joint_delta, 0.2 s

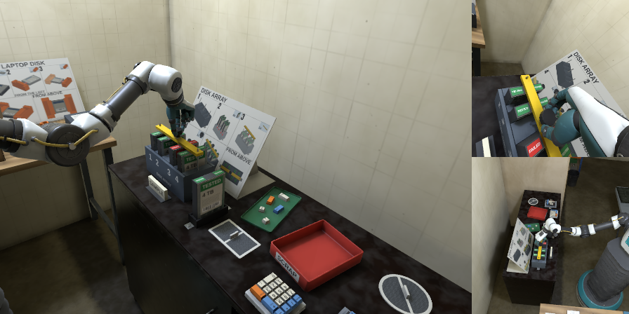R joints 52 22 64 26 -81 -17, 647 -406 198, 0 -1 -100, 99 14 -1, 27, tips 15 27 124, 24 71 125, 6 69 125, -9 40 61, -21 40 55. Torso joints 381. Base. Camera -205 -880 638, 84 26 -48, 32 -94 6

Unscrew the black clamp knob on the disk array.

R549520420605476320487t501500500i500501500m499500500r500500501l500499501 B500500500
